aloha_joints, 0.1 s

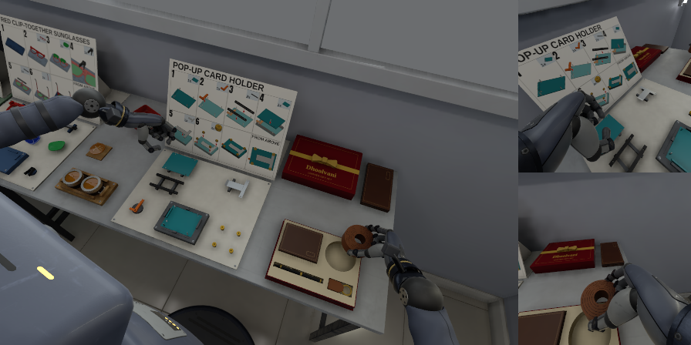R joints 0 69 -12 112 66 -35 54, 515 -316 80, 17 62 -77, 96 -27 0, 54, tips 14 -1 125, 15 92 127, 6 45 63, -10 42 56, -22 42 51. L joints 65 79 -72 105 107 -46 4, 501 301 140, -14 -41 -90, -94 34 0, 9, tips 17 -30 107, 17 -64 108, 7 -43 74, -10 -40 66, -22 -39 59. Torso joints 689. Base. Camera 135 -165 785, 53 22 -82, 44 -90 4
[1.141, 1.374, -1.265, 1.834, 1.860, -0.795, 0.078, 0.10, 0.017, -0.030, 0.107, 0.017, -0.064, 0.108, 0.007, -0.043, 0.074, -0.010, -0.040, 0.066, -0.022, -0.039, 0.059, -0.004, 1.199, -0.215, 1.950, 1.145, -0.604, 0.944, 0.57, 0.014, -0.001, 0.125, 0.015, 0.092, 0.127, 0.006, 0.045, 0.063, -0.010, 0.042, 0.056, -0.022, 0.042, 0.051, 0.689, 0.000, 0.000, 0.000]

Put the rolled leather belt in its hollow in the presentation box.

[1.141, 1.374, -1.265, 1.834, 1.858, -0.795, 0.079, 0.09, 0.018, -0.030, 0.107, 0.017, -0.064, 0.108, 0.007, -0.044, 0.074, -0.010, -0.040, 0.065, -0.021, -0.039, 0.059, -0.196, 1.240, -0.111, 2.080, 1.013, -0.560, 1.099, 0.41, 0.016, 0.016, 0.127, 0.016, 0.076, 0.128, 0.006, 0.044, 0.063, -0.010, 0.042, 0.056, -0.022, 0.042, 0.051, 0.689, 0.000, 0.000, 0.000]
